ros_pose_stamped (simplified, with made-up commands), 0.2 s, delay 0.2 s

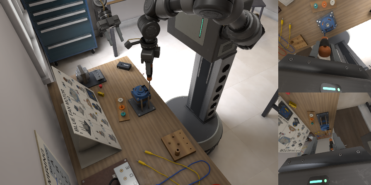R 448 -190 277, 0 69 -73, -100 0 0, 51. L 428 83 271, 0 0 -100, -69 -72 0, 32. Base. Camera 819 681 895, -33 -59 -74, -85 53 -5
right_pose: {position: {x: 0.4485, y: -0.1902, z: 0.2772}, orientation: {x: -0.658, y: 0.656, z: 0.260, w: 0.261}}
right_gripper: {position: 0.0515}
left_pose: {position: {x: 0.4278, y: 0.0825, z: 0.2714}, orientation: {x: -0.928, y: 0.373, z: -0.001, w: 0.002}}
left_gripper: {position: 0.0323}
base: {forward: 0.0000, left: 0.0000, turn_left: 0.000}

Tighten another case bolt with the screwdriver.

right_pose: {position: {x: 0.4484, y: -0.1905, z: 0.2775}, orientation: {x: -0.659, y: 0.656, z: 0.260, w: 0.261}}
left_pose: {position: {x: 0.4270, y: 0.0818, z: 0.2724}, orientation: {x: -0.999, y: -0.052, z: 0.000, w: 0.001}}
left_gripper: {position: 0.0002}
